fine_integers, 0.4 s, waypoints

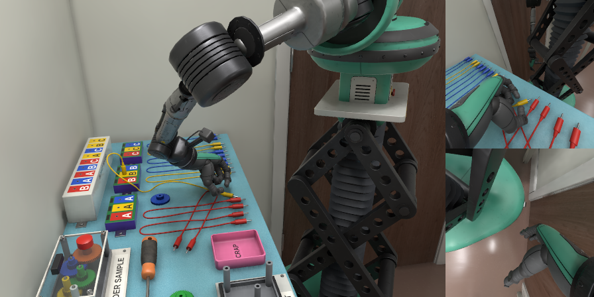R -21 -270 450, -68 -6 -73, 73 -6 -68, 96, tips 15 -12 123, 21 106 124, 4 106 125, -13 107 122, -28 104 102. L 257 222 821, -46 -2 -89, -4 100 0, 8, tips 17 -30 106, 18 -64 108, 7 -43 74, -10 -40 66, -22 -39 60. Base. Camera -103 953 1319, 40 -81 -42, -90 -43 -3
-2140,-27040,44973,-18402,-17745,7816,9600,1497,-1208,12305,2110,10570,12422,396,10636,12531,-1253,10673,12161,-2815,10439,10221,25722,22198,82095,490,-26682,132,834,1726,-3019,10620,1757,-6381,10809,651,-4325,7395,-988,-4046,6600,-2167,-3879,5959,0,0,0

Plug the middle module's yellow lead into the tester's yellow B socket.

-2143,-27038,44974,-18402,-17745,7816,9600,1492,-1200,12307,2112,10562,12425,393,10631,12533,-1256,10666,12164,-2816,10434,10224,25690,21447,80182,614,-26686,160,839,1657,-2945,10601,1748,-6353,10804,645,-4324,7333,-989,-4048,6615,-2146,-3880,5961,7,-4,0
